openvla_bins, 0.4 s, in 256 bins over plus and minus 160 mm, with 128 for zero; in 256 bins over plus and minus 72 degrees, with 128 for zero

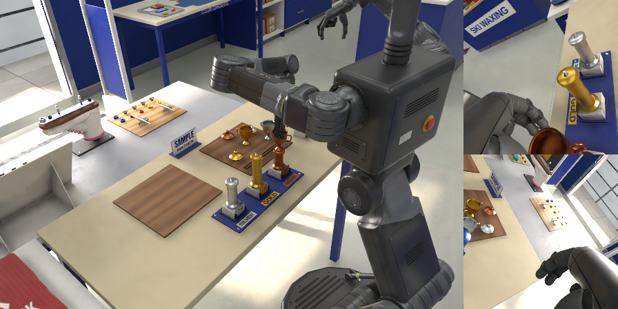R 412 -484 1603, 5 81 58, -99 -4 14, 69, tips 15 5 124, 23 89 126, 7 88 126, -10 40 66, -21 39 60. L 168 -84 1367, 5 81 58, 11 -58 81, 53, tips 16 -12 125, 25 -80 125, 7 -80 126, -10 -43 56, -22 -42 51. Base. Camera 926, -6 -82 -58

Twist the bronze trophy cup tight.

128 128 128 128 128 128 184 128 128 128 128 128 128 128 128 128 128 128 128 128 128 128 128 124 125 123 63 81 175 128 130 128 127 124 128 128 124 128 128 129 134 128 129 132 128 128 128
